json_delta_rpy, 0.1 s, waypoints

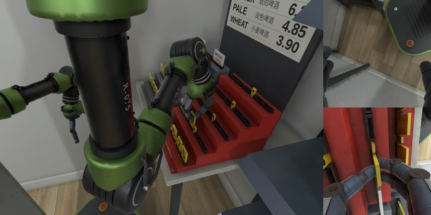R 405 -213 120, -10 7 -99, -74 66 12, 0, tips 0 -9 144, 12 8 146, -12 8 146. L 240 164 -27, 14 -44 -89, -83 43 -35, 126, tips 0 75 145, 12 -74 147, -12 -74 147. Base. Camera -69 -391 549, 65 43 -62, 55 -83 1

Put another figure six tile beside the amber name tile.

{"right": {"position": {"x": 0.0, "y": 0.1, "z": -8.8}, "rotation": {"roll": 0.5, "pitch": 0.3, "yaw": 0.0}, "thumb": {"thumb_x": 0.0, "thumb_y": 13.8, "thumb_z": -7.2}, "index": {"index_x": 0.0, "index_y": -10.9, "index_z": -4.9}, "middle": {"middle_x": 0.0, "middle_y": -10.3, "middle_z": -4.7}}, "left": {"position": {"x": 0.1, "y": -0.3, "z": 0.3}}}
